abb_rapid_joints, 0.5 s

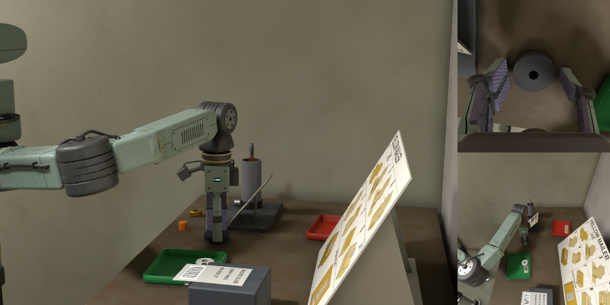R joints 31 98 -81 107 -80 96 -124, 664 185 849, 0 0 -100, 35 -94 0, 70. Torso joints 578. Base. Camera 1170 -1225 1313, -32 93 -19, 95 32 0
MoveAbsJ [31.4,98.1,-81.4,106.9,-79.6,95.6,-124.0], vmax, fine, tool0;
g_MoveTo 70.3;
Set_torso [577.8];
Set_base [0.0,0.0,0.0];

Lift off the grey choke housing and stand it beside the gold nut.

MoveAbsJ [23.1,104.6,-76.5,97.8,-73.6,101.2,-124.4], vmax, fine, tool0;
g_MoveTo 67.3;
